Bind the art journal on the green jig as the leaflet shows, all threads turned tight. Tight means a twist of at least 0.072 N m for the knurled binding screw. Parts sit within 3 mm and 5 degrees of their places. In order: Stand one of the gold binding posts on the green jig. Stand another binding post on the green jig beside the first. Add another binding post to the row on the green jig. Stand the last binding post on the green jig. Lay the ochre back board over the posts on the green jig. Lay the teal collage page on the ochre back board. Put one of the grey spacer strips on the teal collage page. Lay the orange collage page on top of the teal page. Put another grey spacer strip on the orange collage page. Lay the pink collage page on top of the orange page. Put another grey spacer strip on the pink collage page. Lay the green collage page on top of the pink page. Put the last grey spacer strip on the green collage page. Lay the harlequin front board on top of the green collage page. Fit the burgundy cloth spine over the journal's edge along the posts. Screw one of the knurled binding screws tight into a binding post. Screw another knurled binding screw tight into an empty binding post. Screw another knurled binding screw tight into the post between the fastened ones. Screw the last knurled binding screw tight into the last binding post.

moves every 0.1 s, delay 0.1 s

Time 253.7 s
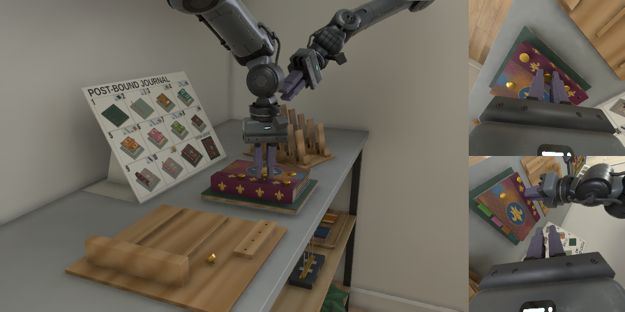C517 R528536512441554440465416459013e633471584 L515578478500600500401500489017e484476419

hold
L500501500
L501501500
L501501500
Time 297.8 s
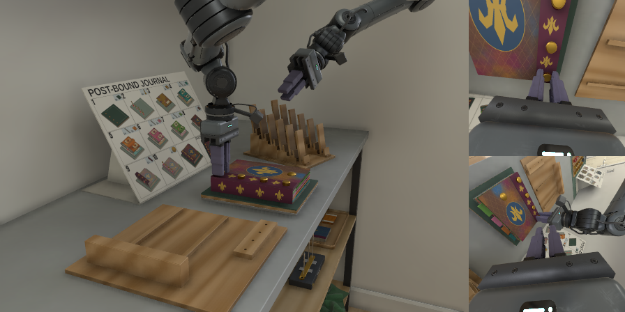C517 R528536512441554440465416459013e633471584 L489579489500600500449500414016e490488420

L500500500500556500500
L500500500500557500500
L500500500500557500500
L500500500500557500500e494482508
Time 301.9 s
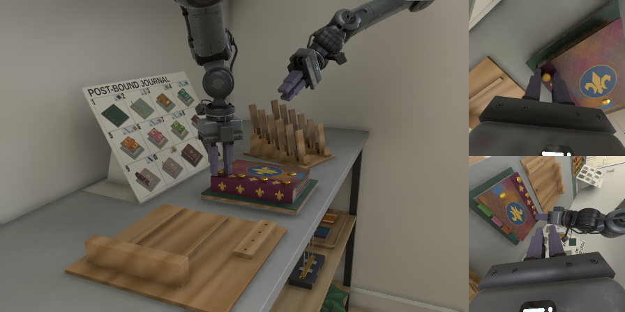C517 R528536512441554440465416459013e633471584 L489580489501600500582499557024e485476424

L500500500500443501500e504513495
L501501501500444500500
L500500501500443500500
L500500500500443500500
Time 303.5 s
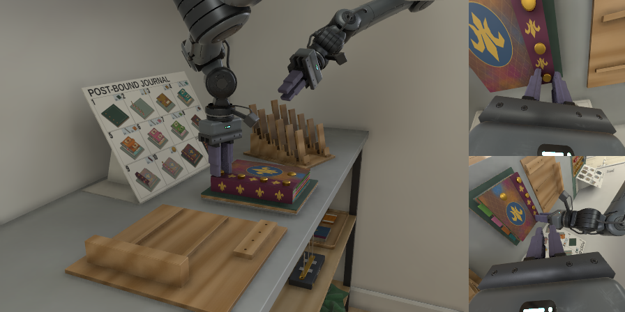C517 R528536512441554440465416459013e633471584 L489580489499600500435499424024e490487420

L500501500500472500500
L500500500500498500500
L500500500500523500500e495492501
L500500500500542500500
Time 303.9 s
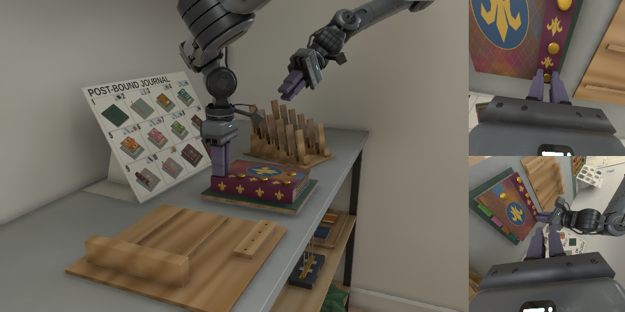C517 R528536512441554440465416459013e633471584 L489580489500600500455500411017e491490420

L500500500500553500500
L500500500500556500500
L500500500500556500500e493484505
L500500500500557500500
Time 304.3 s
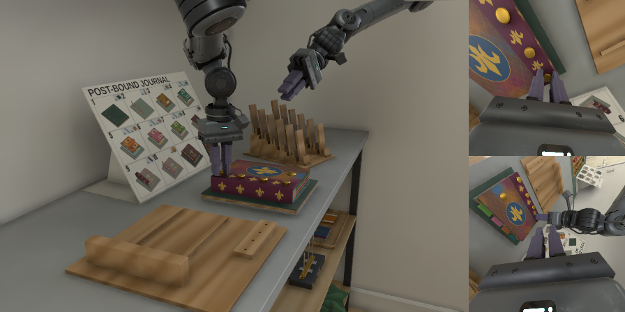C517 R528536512441554440465416459013e633471584 L489580489500600500405500470017e488485421

L500500501500557500500
L500500501500557500500
L500500500500557500500e495481508
L500500500500557500500
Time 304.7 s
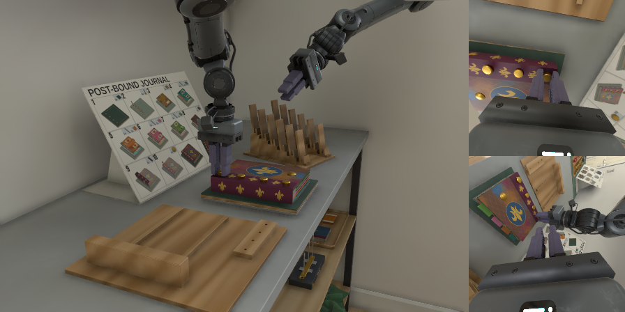C517 R528536512441554440465416459013e633471584 L489580489500600500423500563017e485475425

L500500500500557500500
L500500500500557500500
L500500500500557500500
L500500500500557500500e500481512
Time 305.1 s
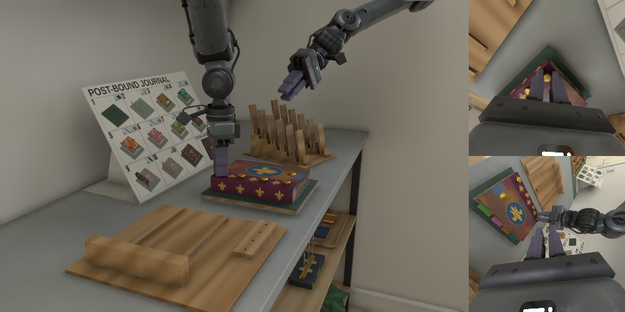C517 R528536512441554440465416459013e633471584 L489580489500600500489500599017e484470428

L501500501500557500500
L500500500500556500500e501487509
L500500500501557500500e499495502
L500500500501557500500e499500499
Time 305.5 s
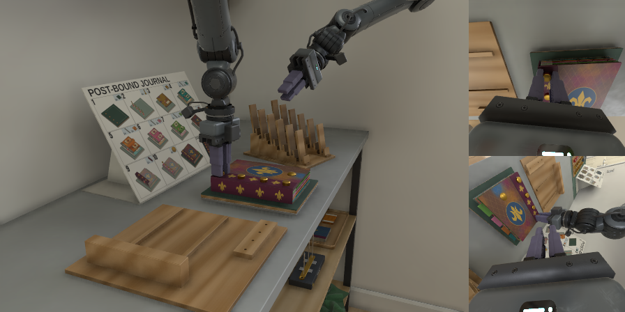C517 R528537512441554440465416459013e633471584 L489580489500600500569500572017e485463433

L500500500500557500500e500498501
L500500500500557500500
L500500500500557499500e502490508
L500500500500556500500e501497504
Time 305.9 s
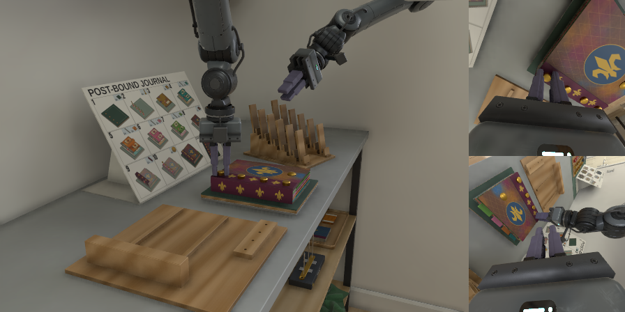C517 R528536512441554440465416459013e633471584 L489580489500600500600500492017e485460434

L500500500500556500500e500501500
L500500500500557500500e500500501
L500500500500555500510e500498501
L500500500500544500507
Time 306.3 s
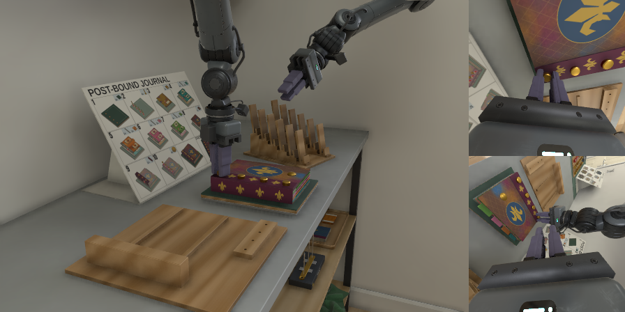C517 R528536512441554440465416459013e633471584 L489580489500600500558500419017e485459435

L500500500500530500500
L500500500500515500500
L500500500500505500500
hold
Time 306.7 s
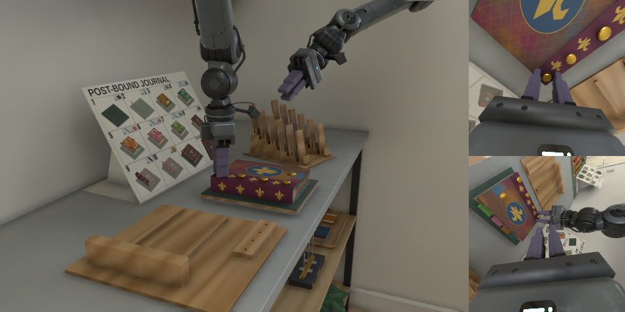C517 R528536512441554440465416459013e633471584 L489580489500600500523500403025e486457437

hold
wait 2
L500500500500486500500
L500500500500470500500
L500500500500457500500e496521484
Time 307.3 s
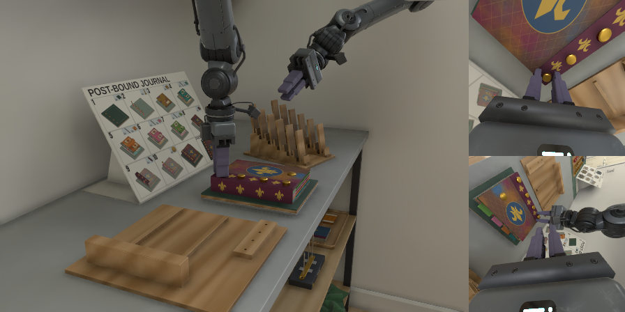C517 R528536512441554440465416459013e633471584 L489580489500600500532500405024e485458436

L500500501500448500500
L500501499500444500500
L500500500500443500500
L500500500500443500500
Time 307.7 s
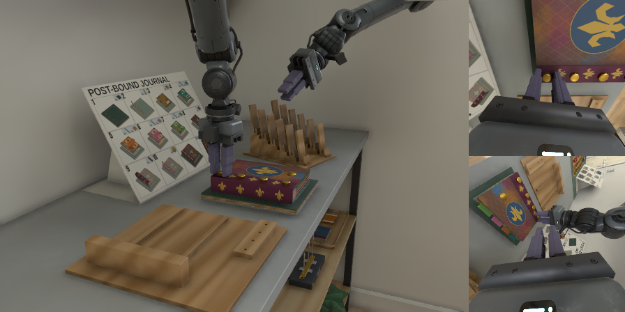C517 R528536512441554440465416459013e633471584 L489580489500600500588500453024e484467430

L500500500500444500500
L500500500500443500500
L500500500500443500500
L500501500500443500500e503512494
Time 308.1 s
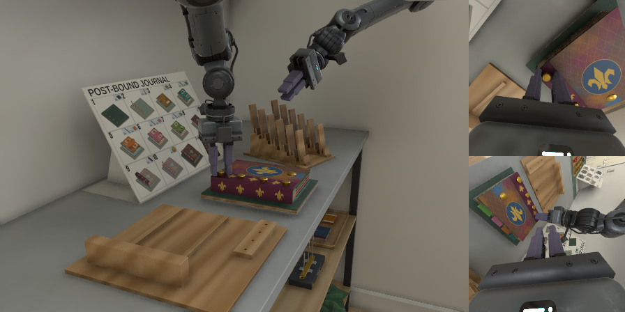C517 R528536512441554440465416459013e633471584 L489580489500600500593500538024e485475425

L500501500500443500500
L500500501500443500500
L500500500500443500500
L500500500499443500500
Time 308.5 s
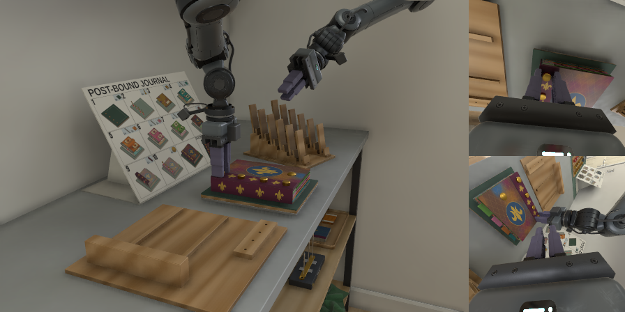C517 R528536512441554440465416459013e633471584 L489580489500600500530499595024e487481422

L500500500499443500500
L500500501500443501500
L499500500500443501500e504509496
L500500499500443500500e500501499
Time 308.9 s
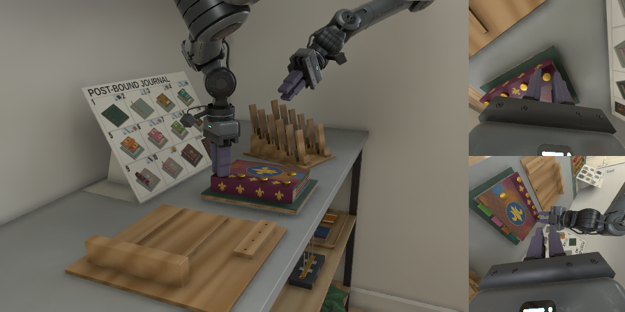C517 R528536512441554440465416459013e633471584 L489580489500600500445500584024e490488420

L500500500500443500500e499498501
L500500500500443500500e501501500
L500500500500443500500e501500500
L500500500500443500500e500499500
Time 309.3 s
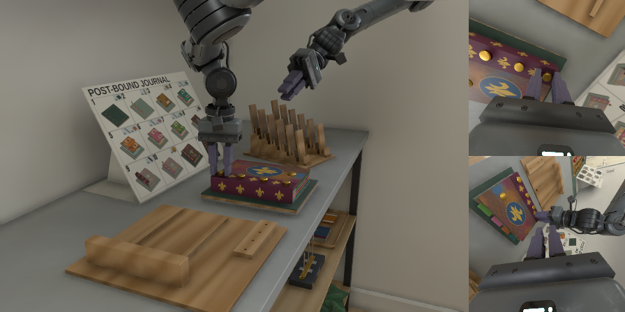C517 R528536512441554440465416459013e633471584 L489580489500600500401500511024e490488420

L500500501500443500500e500500500
L500500500500443500500e499499500
L500500500500445500487
L500500500500456500500
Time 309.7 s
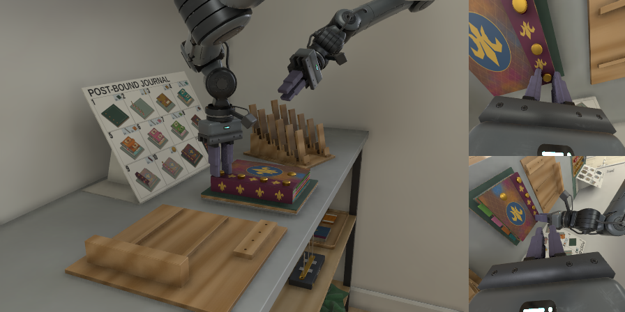C517 R528536512441554440465416459013e633471584 L489580489500600500428500431024e490488420

L501501500500473500500
L500500500500499500500
L500500500500523500500e495492501
L500500500500541500500
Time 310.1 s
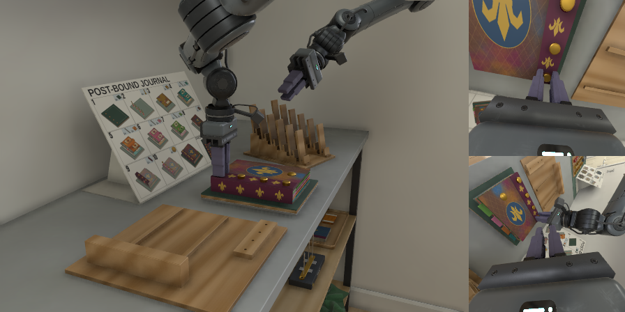C517 R528536512441554440465416459013e633471584 L489580489500600500460500408017e492490419

L500500500500552500500
L500500500500557500500
L500500500500557500500e493484505
L500500501500557500500
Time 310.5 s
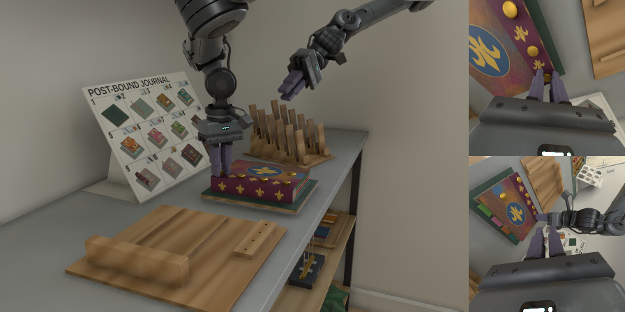C517 R528536512441554440465416459013e633471584 L489580489500600500409500459017e489485421

L500500501500557500500
L500500501500557500500
L500500501500557500500e495482508
L500500500500557500500
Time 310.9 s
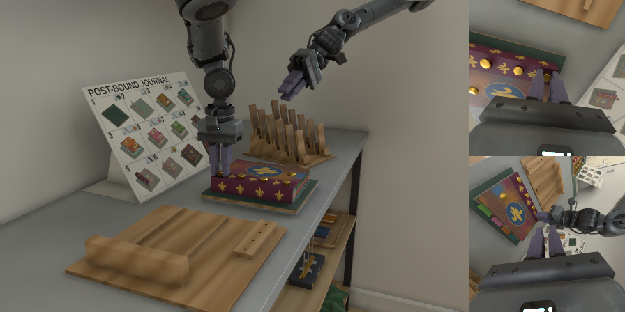C517 R528536512441554440465416459013e633471584 L489580489500600500410500545017e486478423

L501500500500557500500
L501500500500557500500
L500500501500557500500e498480509
L500500500500557500500
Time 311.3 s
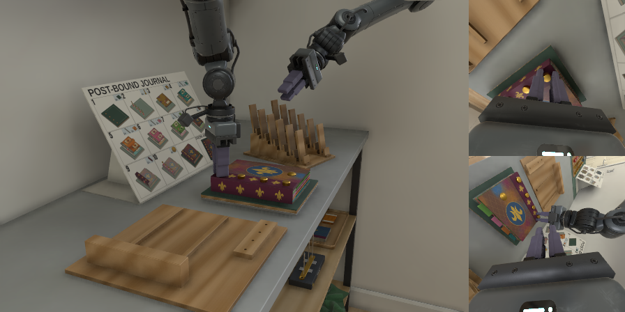C517 R528536512441554440465416459013e633471584 L489580489500600500477500597017e485471427

L501500500500557500500
L501500500500557500500
L500500500500557499500
L500500500500557499500e502487509
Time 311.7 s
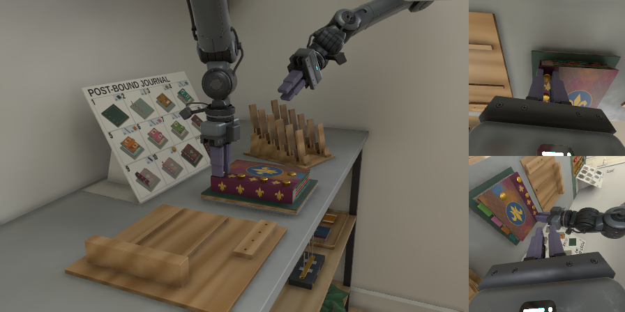C517 R528536512441554440465416459013e633471584 L489580489499600500561501579017e485463433

L500500500500557500500e501494503
L500500500500557500500e500499499
L500500500500557500500e500500500
L500500500500556500500e499502497
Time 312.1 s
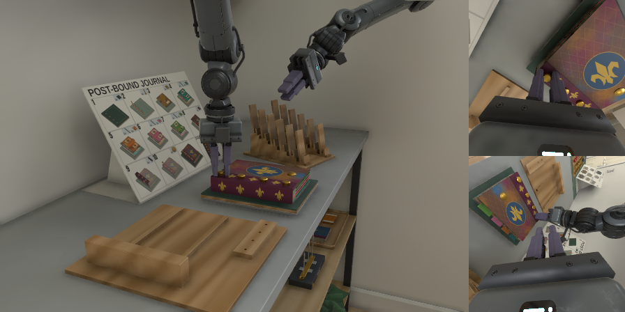C517 R528536512441554440465416459013e633471584 L489580489500600500600500493017e485459435

L500500500500557499500e499503497
L500500500500557499500e500499500
L500500500500555500510e501496503
L500500500500544500507
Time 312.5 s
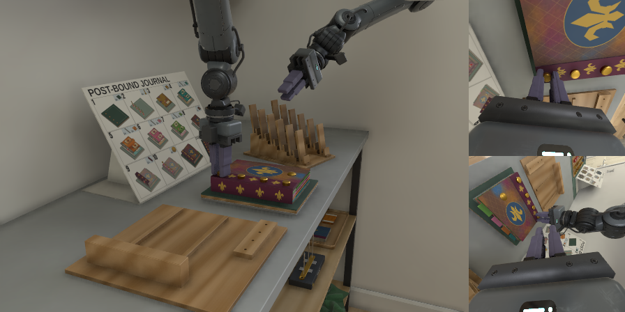C517 R528536512441554440465416459013e633471584 L489580489500600500567500425017e485460435

L500500500500530500500
L500500500500516500500
hold
hold
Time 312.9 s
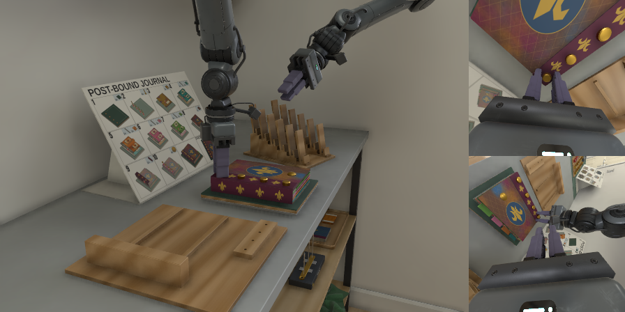C517 R528536512441554440465416459013e633471584 L489580489500600500523500403024e486457437

hold
hold
L500500500500486500500
L500500500500470500500
L500500500500457500500e496521484
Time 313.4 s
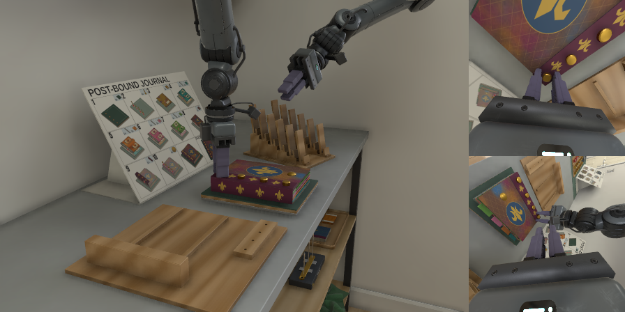C517 R528536512441554440465416459013e633471584 L489580489500600500532500405024e486458436

L500500500500448500500
L500500499500444500500
L500500500500443500500
L500501500500443500500
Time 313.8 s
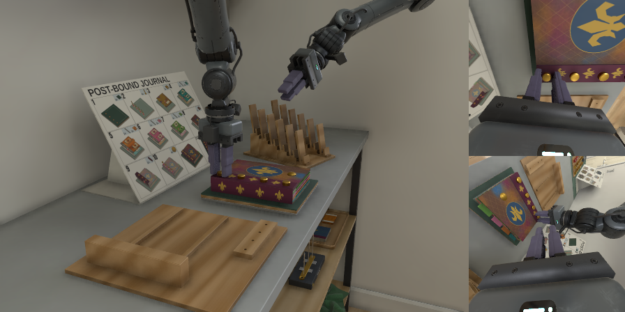C517 R528536512441554440465416459013e633471584 L489580489500600500588500452024e484467430

L500501500500443500500
L500500500500443500500
L500500500500443500500
L500500500500443500500
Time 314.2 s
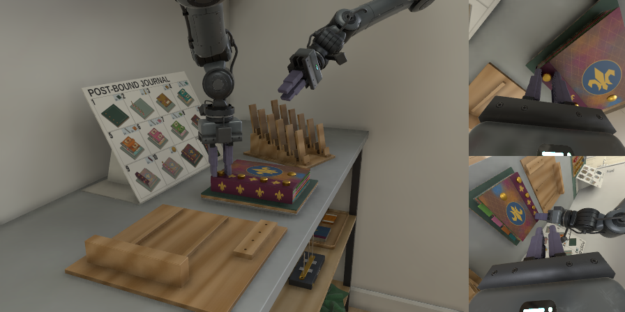C517 R528536512441554440465416459013e633471584 L489580489500600500593500538024e485475425

L500500500499444500500
L500500501499444500500e505513497
L501500501500443501500
L500500500500443501500
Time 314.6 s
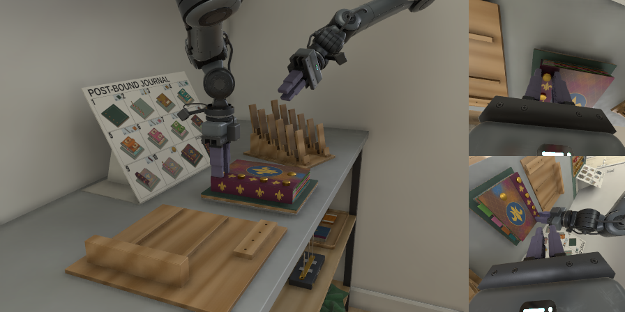C517 R528536512441554440465416459013e633471584 L489580489501600500530500595024e487482422

L500501500500443500500
L500501500500443500500
L500500500500443500500e504508497
L500500499500443500500e500500500
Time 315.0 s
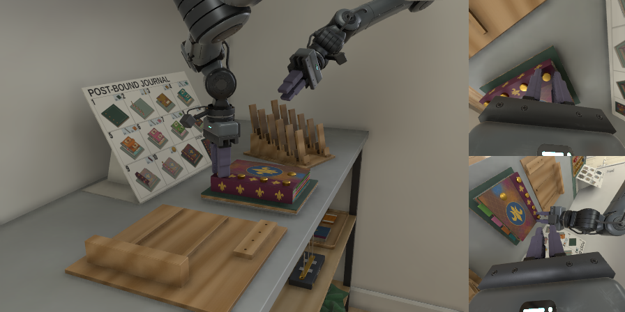C517 R528536512441554440465416459013e633471584 L489580489500600500445500584024e490488420

L500500500500443500500e499497501
L500500501500443500500e501501500
L500500500500442500500e500501500
L500500500500443500500e499499500
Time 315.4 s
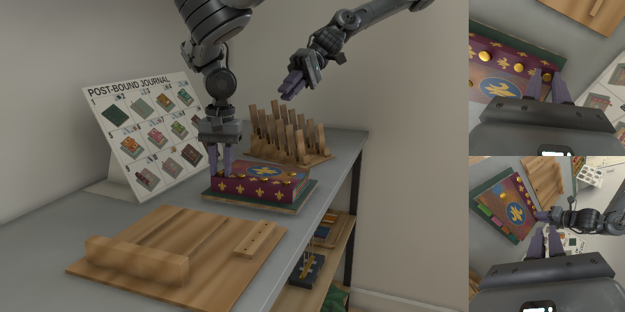C517 R528536512441554440465416459013e633471584 L489580489500600500401500511024e490489420

L500499500500443500500e500500500
L500500500500443500500e500499500
L500500500500445500476
L500500500500456500500
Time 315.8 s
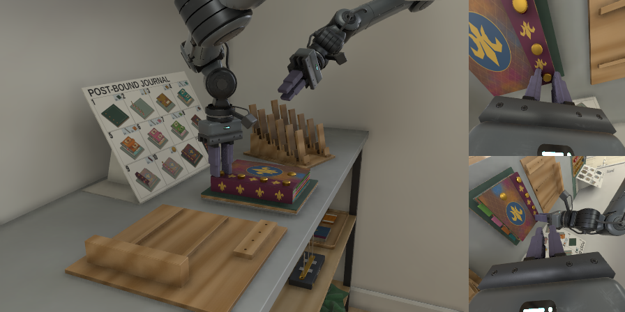C517 R528536512441554440465416459013e633471584 L489580489500600500428500430024e490488420

L501501500500472500500
L500500500500499500500e498497501
L500500500500523500500
L500500500500540500500
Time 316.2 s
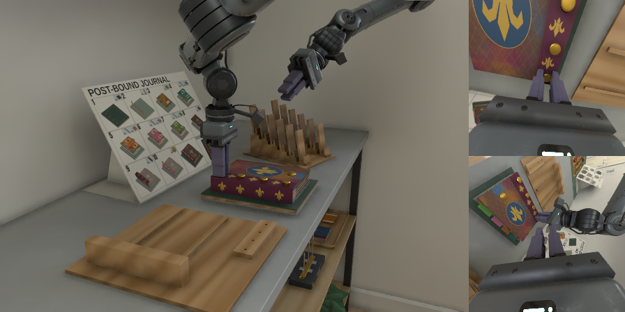C517 R528536512441554440465416459013e633471584 L489580489500600500460500408016e491490419

L500500500500550500500
L500500500500554500500
L500500500500554500500
L500500501500554500500e493484506
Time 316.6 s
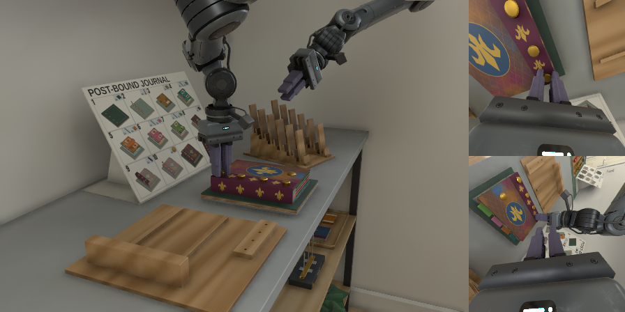C517 R528536512441554440465416459013e633471584 L489580489500600500410500457016e489486421

L500500501500554500500
L500500501500554500500
L500500501500554500500
L500500501500554500500e496483507
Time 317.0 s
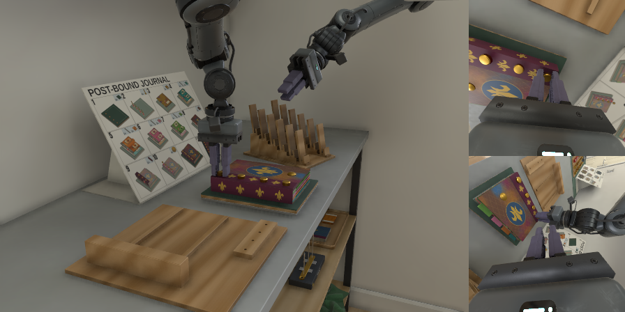C517 R528536512441554440465416459013e633471584 L489580489500600500407500537016e486479423

L500500501501554500500
L501500501500554500500
L501500500500554500500
L501500500500554500500e498480509
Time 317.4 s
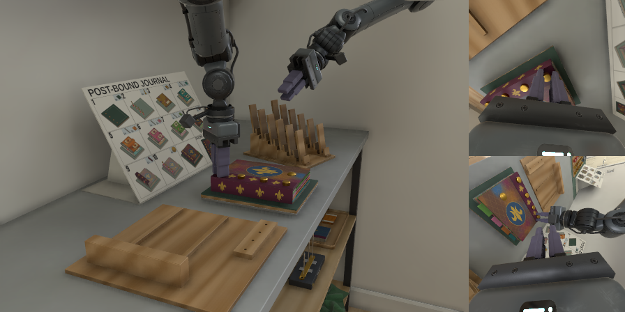C517 R528536512441554440465416459013e633471584 L489580489500600500465500594016e485472427

L501500500500554500500
L501500500500554500500
L501500500500554500500e500490505
L501500500500554500500e500496502
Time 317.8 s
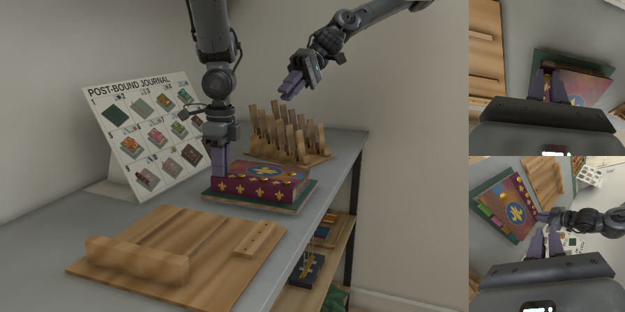C517 R528536512441554440465416459013e633471584 L489580489500600500546500589016e485464431

L501500500500554499500e500500500
L501500500500554499500e500500500
L501500500500554500500e500499500
L501500500500554500500e500500500
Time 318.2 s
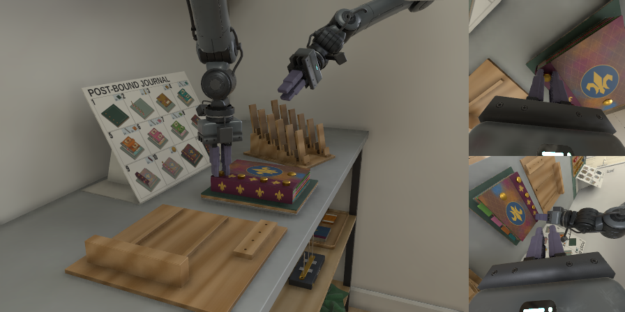C517 R528536512441554440465416459013e633471584 L489580489500600500597500525016e485463432

L501500500500554500500e500502499
L501500500500554500500e500501500
L500500500500553500500e500498501
L500500499500543500500e500500501
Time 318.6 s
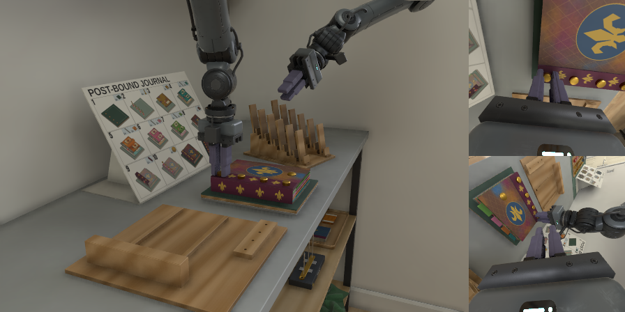C517 R528536512441554440465416459013e633471584 L489580489500600500578500438016e485463432

L500500499500531500500
L500500500500521500500e500498501
L500500500499515500500
L500500500500508500500
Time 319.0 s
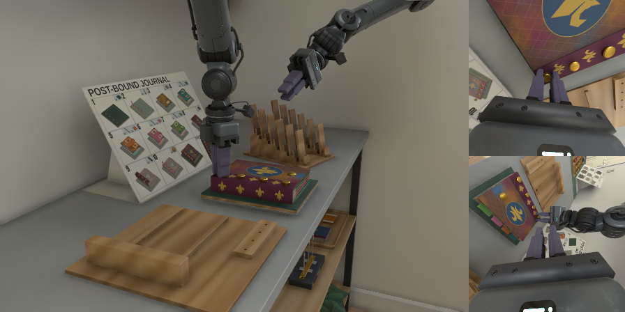C517 R528536512441554440465416459013e633471584 L489580489500600500547500412016e485463432

hold
hold
L499500500499500500516
hold
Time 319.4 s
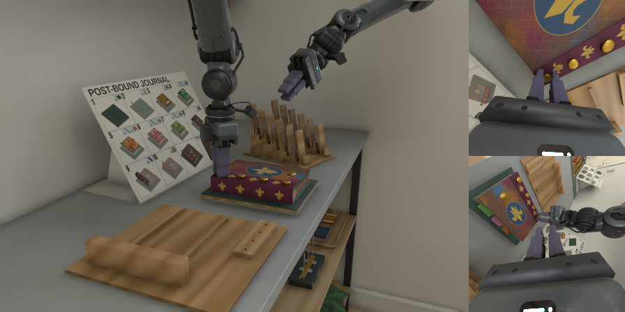C517 R528536512441554440465416459013e633471584 L489580489500600500541500409016e485462433

hold
hold
hold
hold
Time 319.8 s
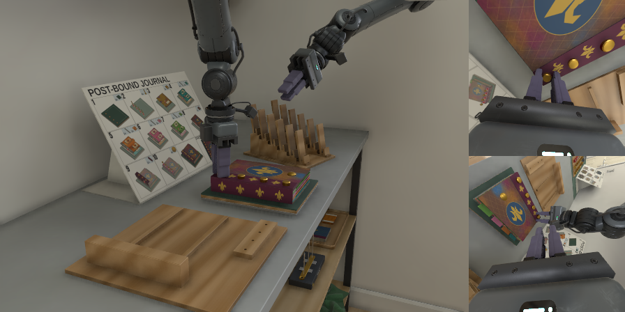C517 R528536512441554440465416459013e633471584 L489580489500600500541500409028e485462433

L501499500
L501497500
L500492499500500500513
L498484496
